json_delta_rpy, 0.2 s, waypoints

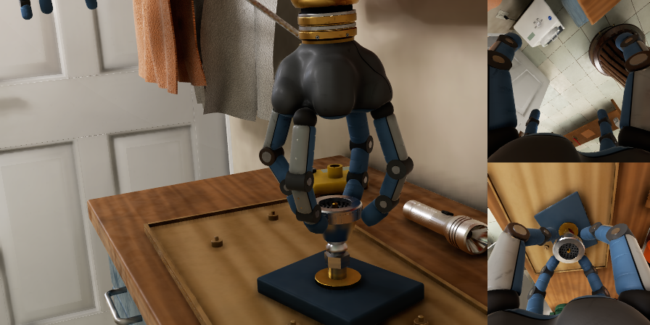R 739 -250 119, 1 1 -100, 71 -71 0, 64, tips 0 -42 179, 42 0 179, 0 41 179, -41 0 179. L 382 453 348, 7 -4 -100, 27 -96 5, 195, tips 0 110 179, 110 0 179, 0 -110 179, -110 0 179. Camera 519 -906 355, 18 95 -26, 98 -20 -7

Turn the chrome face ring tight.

{"right": {"position": {"x": -0.7, "y": -0.5, "z": -0.4}, "rotation": {"roll": -0.3, "pitch": 0.3, "yaw": 23.0}, "thumb": {"thumb_x": 0.0, "thumb_y": 0.0, "thumb_z": -0.7}, "index": {"index_x": 0.2, "index_y": -0.4, "index_z": -0.6}, "middle": {"middle_x": 0.0, "middle_y": -0.2, "middle_z": 0.1}, "ring": {"ring_x": -0.3, "ring_y": 0.0, "ring_z": -0.7}}, "left": {"position": {"x": -0.1, "y": -0.1, "z": -0.3}}}
